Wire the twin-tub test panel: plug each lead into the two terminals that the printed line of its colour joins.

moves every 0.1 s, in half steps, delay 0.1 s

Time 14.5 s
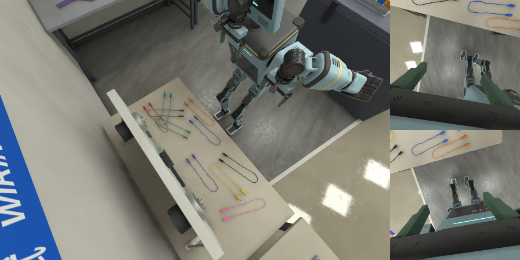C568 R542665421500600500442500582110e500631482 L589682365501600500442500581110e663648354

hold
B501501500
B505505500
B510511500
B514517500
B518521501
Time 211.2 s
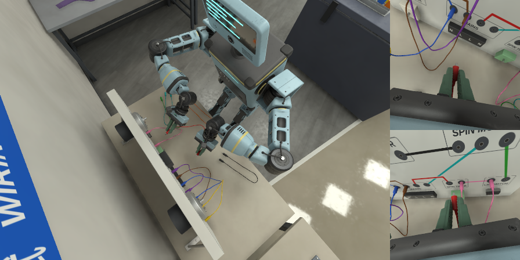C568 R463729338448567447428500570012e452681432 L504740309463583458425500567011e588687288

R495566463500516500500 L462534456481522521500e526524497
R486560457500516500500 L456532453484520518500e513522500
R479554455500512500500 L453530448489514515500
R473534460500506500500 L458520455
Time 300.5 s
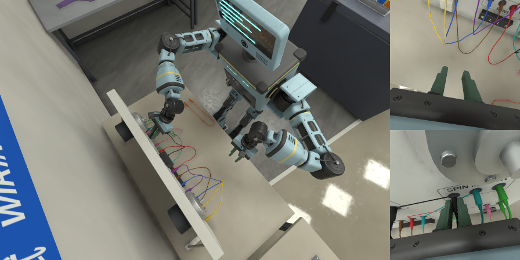C568 R443717327440567456440500580012e468665426 L548723301469591472433500575030e634686284

hold
hold
hold
R497498497
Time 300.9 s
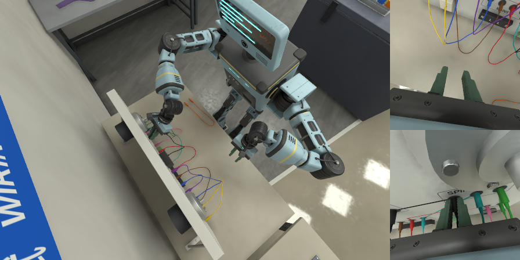C568 R442717327441568456440499580012e468664425 L549723301469591472433500575030e634686284

R503498500
hold
R503498500
hold
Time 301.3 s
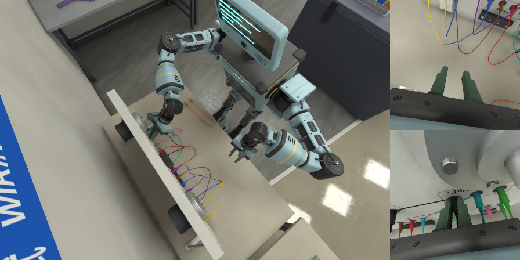C568 R442717327440567456440500580012e468664426 L548724300469591472433500575030e634686284

L502500499
R503498500499500498518
hold
hold
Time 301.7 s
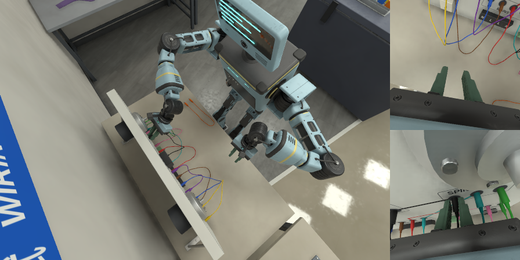C568 R442717327441567455440500580023e468664426 L548724300469591472433500575030e635686284

hold
R503498503
R515486516
R531470534
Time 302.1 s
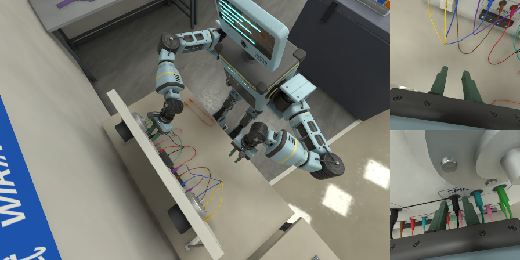C568 R443717327441567455440500580030e468664426 L548724300469591472433500575030e635686284

R538466559503500497500e491464546
R541470578506502495500e488462561
R538480590506502492500e488466567
R532494596508502491500e486476574
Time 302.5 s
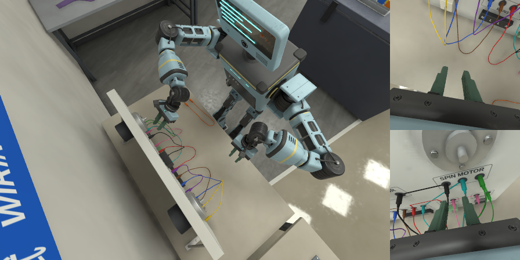C568 R452710341442569457441500580030e466657436 L549724300469591472433500575030e635686284

R524500599508504488500e487482575
R521510602508504488500
R517510603508504488500
R514518602510504487500
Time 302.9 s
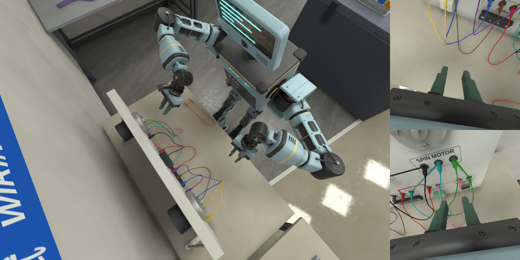C568 R457710363447576462442500582030e463653453 L548724300469591472433500575030e635686284

R510520600510504490500e494504585
R507524600510502490500
R506524601510504487500
R506526601510504487500
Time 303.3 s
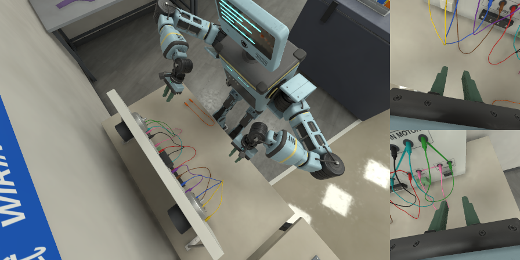C568 R460714385453582468444500583030e461655472 L548724300469591472433500575030e635686284

R501528600508504488500
R499528599508504488500e516534595
R496528596510502487500e522536593
R494526588508502488500
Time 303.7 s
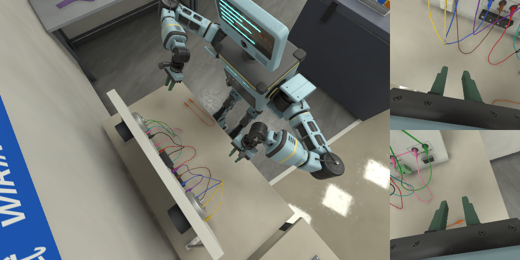C568 R460720407460588474446500584030e463662493 L548724300469591472433500575030e635686284

R490518567505502493500
R488512546503502497500
R492504522
hold
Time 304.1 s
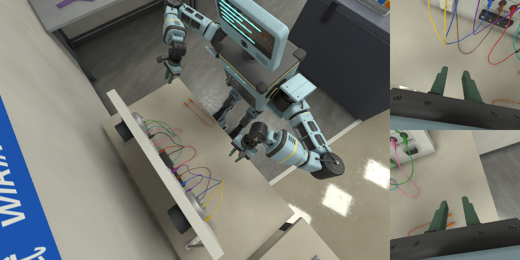C568 R458724421464590477447500585030e468671509 L548724301469591472433500575030e635686284

hold
R500500500
hold
B500502500
B500505500
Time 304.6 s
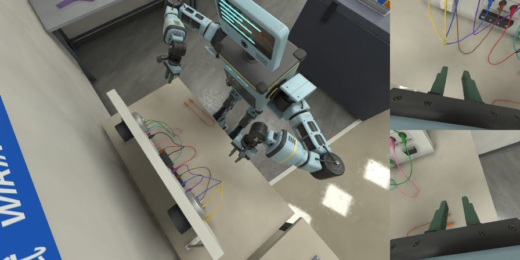C568 R458724421464590478447500585030e469672509 L548724300469591472433500575030e635686284

B500508500
B500512499
B500516499
B500519500
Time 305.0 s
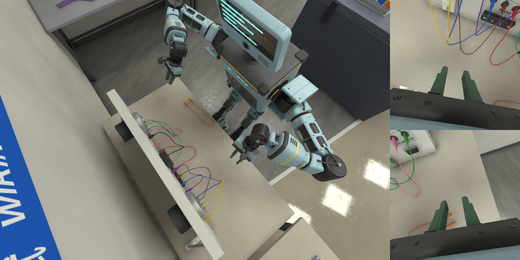C568 R460724418464591478447500585030e471672507 L550724298469591472433500575030e636686281

B500522500
B499525499
B499527499
B499529499
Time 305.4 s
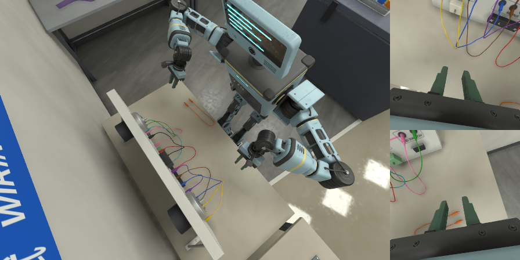C568 R466724411464591478447500585030e477672499 L556724290469591472434500575030e642686273

B500531499
B500533499
B499535499
B499537499
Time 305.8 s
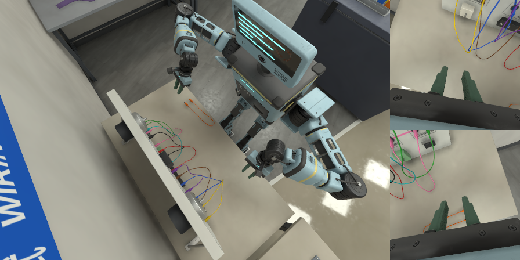C568 R474724400464590478448500585030e485672489 L564724280469591472434500575030e650686262

B499538499
B499538500
B499538500
B500538499
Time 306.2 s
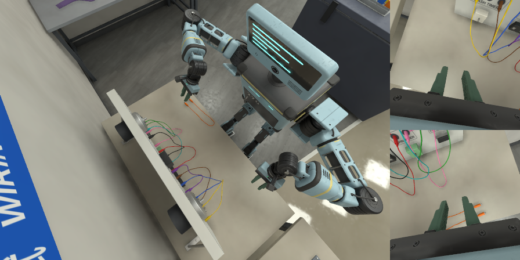C568 R485724387464590478448500585030e496672476 L574724266469591472434500575030e660686249

B500537498
B499537499
B499536499
B499535499
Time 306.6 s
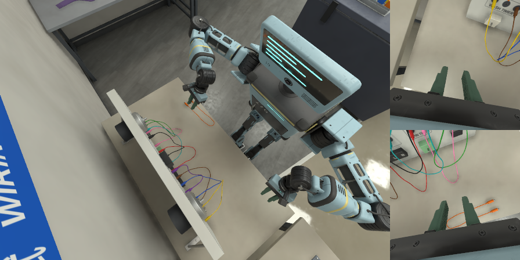C568 R495724375464591478448500586030e506672463 L584724253469591472434500575030e670686236

R500500500 B500533499
B500531500
B499529500
B499526499
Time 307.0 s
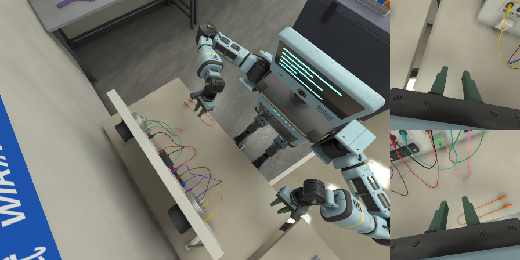C568 R504724363463590478448500586030e515672451 L592724241468591472434500575030e678686224

B500523499
B500521499
B499518500
B499515500
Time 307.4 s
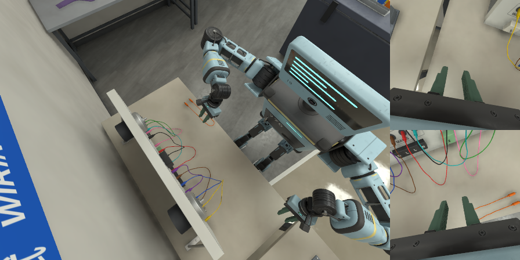C568 R510724355463590478449500586030e522672443 L599724233468591472434500576030e684686215

B500511500
B500507499
B500504500
hold
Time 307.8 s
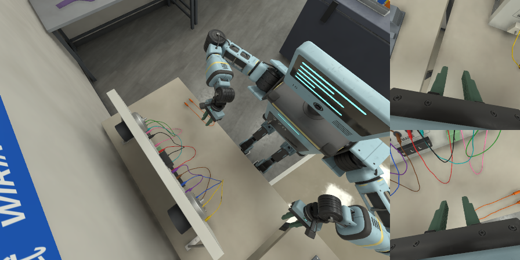C568 R514724351463590478449500586030e525672439 L602724229468591472435500576030e688686211

hold
hold
hold
hold
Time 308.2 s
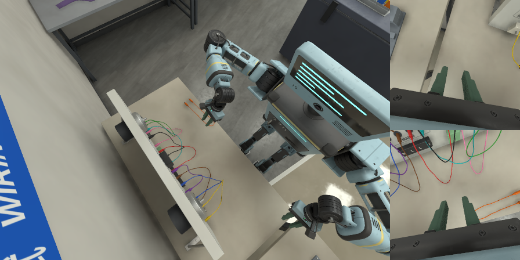C568 R514724351463590478449500586030e525672439 L602724229468591472434500576030e688686211

R485498507498508501500
R470498514500516503500
R460506520498524504500
R458512524497532505500
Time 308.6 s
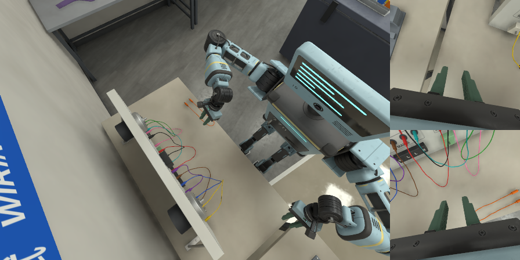C568 R509724353461590481456500590030e526672440 L602724229468591472434500576030e688686211

R459516531498536507500
R461518534498536507500
R462522536498536507500
R465522539499536508500
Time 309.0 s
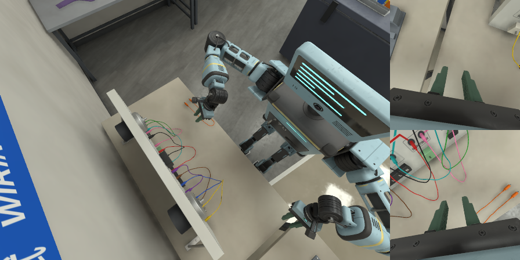C568 R500728360453588491482500598030e526675441 L602724229468591472435500576030e688686211

R469522541501536507500
R471526544501536507500e504504505
R473528546501536507500
R474528547501534507500
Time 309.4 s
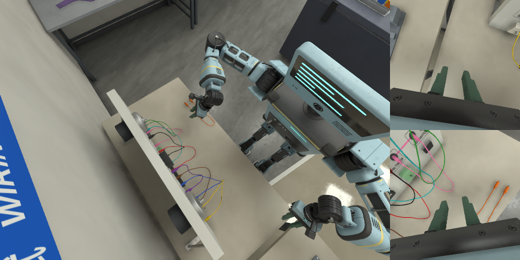C568 R493733369447585505509500600030e527678442 L602724229468591472434500576030e688686211

R479530551501534507500
R482532551501536507500
R485534554502536506500
R489536556502534506500
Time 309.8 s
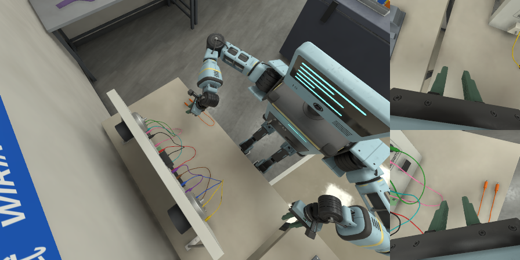C568 R489740380447582520536500593030e528681444 L602724229468591472434500576030e688686211

R492538556504536507500
R494540556505536506500
R497546557504534505500
R501550558504534505500
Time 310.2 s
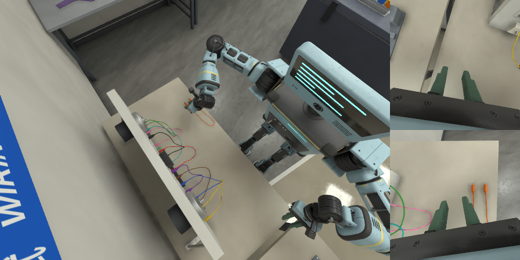C568 R487749393451579537559500580030e528684445 L602724229468591472434500576030e688686211

R504556556504530505500e505524506
R505562547503524503500e503524503
R504556530501514502500e500520500
R501542514e499514498
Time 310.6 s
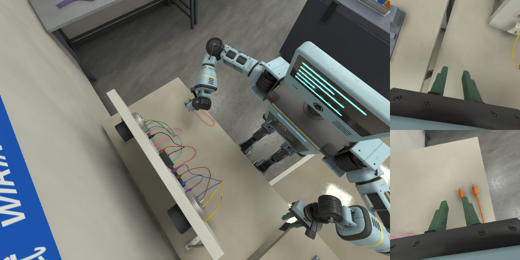C568 R488762404458577548575500566030e529689447 L602724229468591472434500576030e688686211

R502524506e499510496
R501508502500500500500
hold
hold
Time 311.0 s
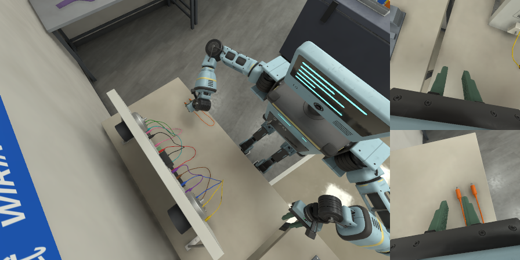C568 R488766406458576549576500566030e529691446 L602724229468591472434500576030e688686211

R486516517508496506500
R474534537513494513500
R476556540513496513500
R484566531510496510500e490528485
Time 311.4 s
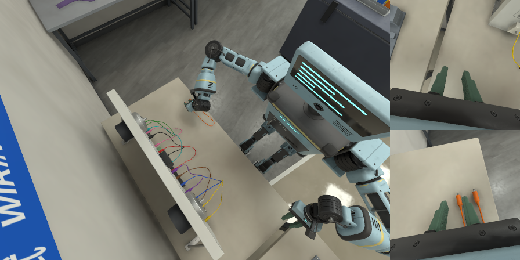C568 R485771411452571552574500567030e528692446 L602724229468591472435500576030e688686211

R493560516e494530489
R497540505501498502500
R498520501500500503500
hold
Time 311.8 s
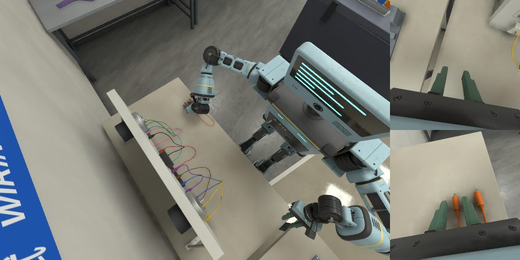C568 R483783414449567554573500569030e527698443 L602723229468591472435500576030e688686211

hold
hold
R502502499499500498470
hold
hold
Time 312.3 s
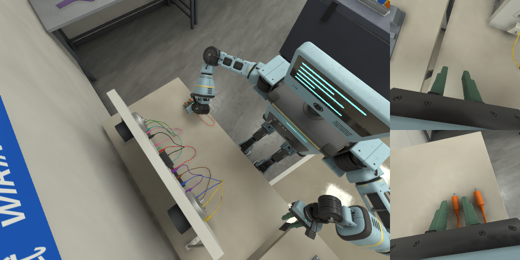C568 R483783414449567555573500568021e526698442 L602724229468591472435500576030e688686211

R499502498
hold
hold
R497474497 L498498501500500500503
R495442497 L495494504500500500507
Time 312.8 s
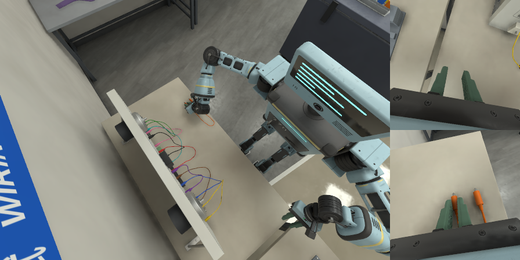C568 R484783414449567554573500568011e526698443 L602724229468591472434500576030e688686211

R492416494500496500500 L492490509
R488404489502492499500 L490490516502498499503
R485400484500484500500 L487490521503492495500
R482402481500476500500 L480492526508488491504
